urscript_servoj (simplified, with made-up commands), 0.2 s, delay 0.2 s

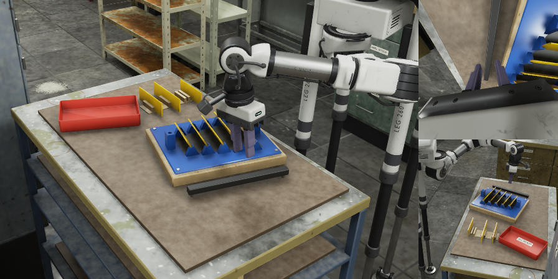R joints -51 107 79 103 72 104 136, 704 -3 114, -5 12 -99, -19 -98 -11, 29. Torso joints 591. Base. Camera 1550 567 750, -67 -53 -52, -63 78 2
servoj([-0.8827, 1.8674, 1.3782, 1.7929, 1.2639, 1.8156, 2.3714])
rq_move(187)
set_torso([0.591])
set_base([0.000, 0.000, 0.0000])

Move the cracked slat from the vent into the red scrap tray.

servoj([-0.7761, 1.9560, 1.4293, 1.7171, 1.1712, 1.8853, 2.0502])
rq_move(194)
set_base([0.000, 0.000, 0.0002])
